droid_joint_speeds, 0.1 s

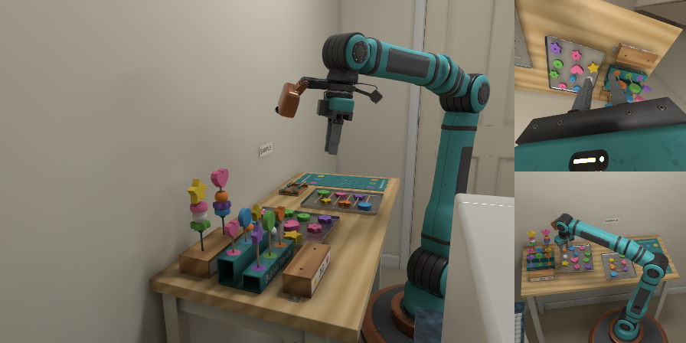R joints -47 -13 96 -4 90 31, 393 339 260, 13 5 -99, -28 96 1, 30. Camera 355 1215 413, 24 -94 -23, -97 -24 -4

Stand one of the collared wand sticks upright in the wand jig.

[0.57, -0.30, 0.40, 0.13, -0.44, -1.03, 0.73]
